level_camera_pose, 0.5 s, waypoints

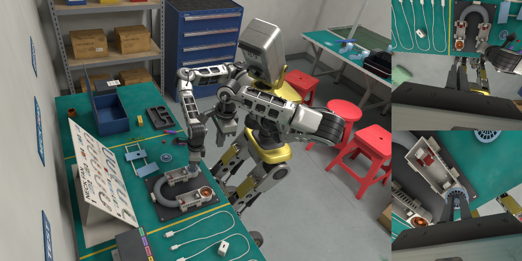R 60 932 839, 0 100 0, -2 0 100, 14. L 134 652 705, 0 100 0, -28 0 96, 4. Base. Camera 983, 5 65 76, 100 -8 0
R515733460500600500498500600014 L533663426500600500472500596004 B500500500

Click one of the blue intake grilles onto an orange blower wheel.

R515733460500600500498500600024 L533663426499600500472500596007
